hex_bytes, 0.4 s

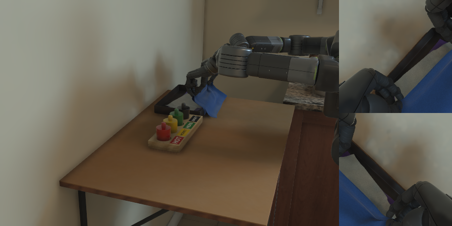R 175 547 1803, -13 99 5, -97 -14 20, 0, tips 17 38 123, 24 51 125, 3 44 123, -10 43 56, -22 42 51. L 113 547 1635, -13 99 5, 81 14 -57, 0, tips 17 -48 121, 24 -59 125, 5 -54 124, -10 -43 56, -22 -42 51. Base. Camera 1531, 0 36 93, 100 -1 0

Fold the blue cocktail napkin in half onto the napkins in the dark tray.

7D09358967C5800800FFF8008008008008008008008008008008008008008008007AB6D48998417F3803FFF800800800800800800800800800800800800800800800800800800
